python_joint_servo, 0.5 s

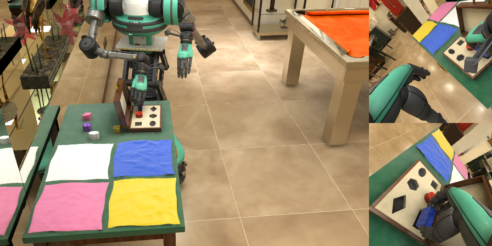R joints 58 5 -81 86 16 -85 64, 468 100 868, 3 -18 -98, 98 19 0, 42, tips 15 19 124, 21 76 125, 4 76 126, -12 70 122, -28 72 109. L joints -7 35 19 144 37 -96 17, 363 300 1006, 0 0 -100, -100 0 0, 96, tips 15 12 123, 21 -106 124, 4 -106 125, -13 -107 122, -28 -104 102. Torso joints 315. Base. Camera 2133 555 1806, -84 -11 -53, -13 99 0
right.servo_j([1.004, 0.080, -1.415, 1.495, 0.285, -1.491, 1.114])
right.gripper.move(0.042)
right.move_thumb(0.015, 0.019, 0.124)
right.move_index(0.021, 0.076, 0.125)
right.move_middle(0.004, 0.076, 0.126)
right.move_ring(-0.012, 0.070, 0.122)
right.move_little(-0.028, 0.072, 0.109)
left.servo_j([-0.130, 0.604, 0.335, 2.505, 0.653, -1.675, 0.302])
left.gripper.move(0.096)
left.move_thumb(0.015, 0.012, 0.123)
left.move_index(0.021, -0.106, 0.124)
left.move_middle(0.004, -0.106, 0.125)
left.move_ring(-0.013, -0.107, 0.122)
left.move_little(-0.028, -0.104, 0.102)
torso.move(0.315)
base.move(0.000, 0.000, 0.000)

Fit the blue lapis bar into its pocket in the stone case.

right.servo_j([0.996, 0.085, -1.421, 1.487, 0.275, -1.473, 1.120])
right.gripper.move(0.027)
right.move_thumb(0.016, 0.036, 0.121)
right.move_index(0.020, 0.065, 0.123)
right.move_middle(0.005, 0.069, 0.124)
right.move_ring(-0.012, 0.071, 0.122)
right.move_little(-0.027, 0.073, 0.110)
